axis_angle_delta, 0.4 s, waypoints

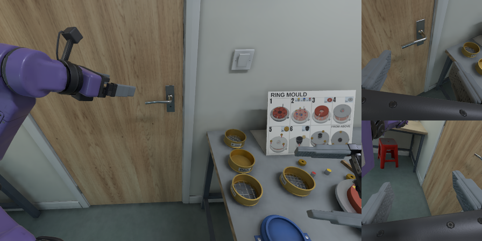R 377 -95 333, -16 95 -26, 87 26 41, 94. L 439 391 398, 89 -1 -45, -8 -99 -15, 94. Base. Head 26 35. Camera 130 38 579, 73 35 -58, 43 -90 0

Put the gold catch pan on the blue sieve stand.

right position: 0.0 0.0 0.0; rotation: -0.46 -0.66 0.60 0.1
left position: -0.1 0.1 0.0
base: 0.0 0.0 -12.3
